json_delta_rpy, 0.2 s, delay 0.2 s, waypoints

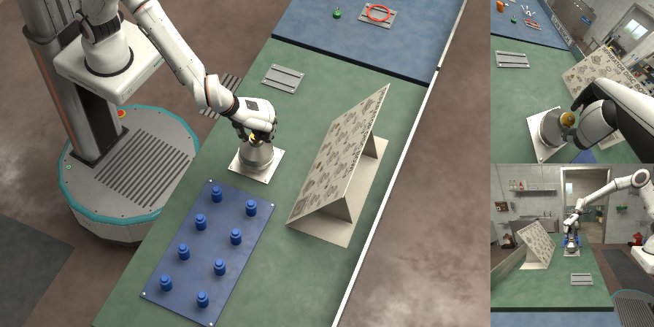R 697 -47 145, -1 -1 -100, 69 72 -1, 27, tips 21 36 177, 20 108 179, 9 62 105, -14 57 94, -30 56 84. Base. Camera 1323 -982 1671, -32 45 -83, 83 55 -2

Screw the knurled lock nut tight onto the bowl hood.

{"arm": {"position": {"x": 2.1, "y": -1.0, "z": -0.1}, "rotation": {"roll": 0.0, "pitch": -0.4, "yaw": -0.1}, "grip": 0.18, "thumb": {"thumb_x": 0.1, "thumb_y": -0.2, "thumb_z": 0.0}, "index": {"index_x": 1.0, "index_y": -9.0, "index_z": -1.0}, "middle": {"middle_x": -0.3, "middle_y": 0.0, "middle_z": -0.7}, "ring": {"ring_x": 0.0, "ring_y": 0.1, "ring_z": 0.2}, "little": {"little_x": 0.0, "little_y": 0.0, "little_z": 1.0}}, "base": {"forward": -0.5, "left": 0.0, "turn_left": 0.0}}
